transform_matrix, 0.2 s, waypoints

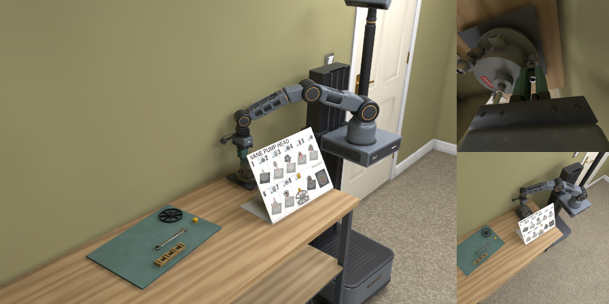R -236 -536 110, 0 0 -100, -100 9 0, 12. Base. Camera 1245 -1896 1097, -68 59 -43, 66 75 -2
matrix: -0.086 -0.996 -0.003 -0.236 -0.996 0.086 0.005 -0.536 -0.004 0.003 -1.000 0.110; gripper: 0.012
base: 0.000 0.000 0.000

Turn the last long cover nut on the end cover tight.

matrix: -0.086 -0.996 -0.003 -0.235 -0.996 0.086 0.005 -0.538 -0.004 0.003 -1.000 0.110; gripper: 0.027
